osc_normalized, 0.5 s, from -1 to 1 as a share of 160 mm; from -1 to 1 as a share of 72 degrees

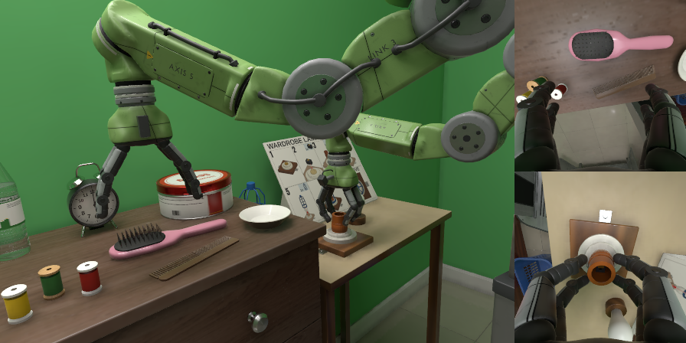R 451 -75 76, 0 0 -100, 94 34 0, 36, tips 18 -26 146, 18 27 147, -18 26 146, -18 -26 147. L 308 433 267, 0 0 -100, 0 -100 0, 126, tips 18 74 147, 18 -74 147, -18 -74 147, -18 74 147. Base. Camera -263 511 419, 88 -42 -22, -45 -89 -7

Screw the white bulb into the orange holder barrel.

[0.090, -0.132, 0.322, 0.000, -0.001, 0.478, 0.02, 0.000, -0.076, -0.001, 0.000, 0.074, 0.000, 0.000, 0.081, -0.001, 0.000, -0.080, 0.001, 0.001, 0.001, -0.001, 0.000, 0.000, 0.000, -1.00, 0.000, 0.000, 0.000, 0.000, 0.000, 0.000, 0.000, 0.000, 0.000, 0.000, 0.000, 0.000, 0.000, 0.000, 0.000]
